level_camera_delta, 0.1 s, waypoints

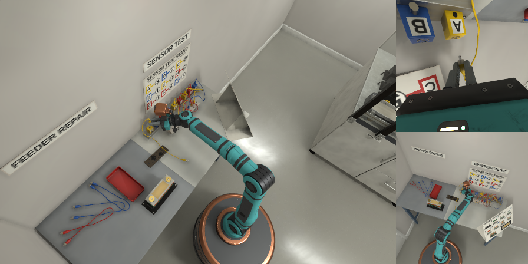R -113 1203 769, -95 31 1, -1 0 -100, 13. Camera 1339, 13 85 51, 99 -15 0

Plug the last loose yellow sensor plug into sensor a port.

R499500499500500500487
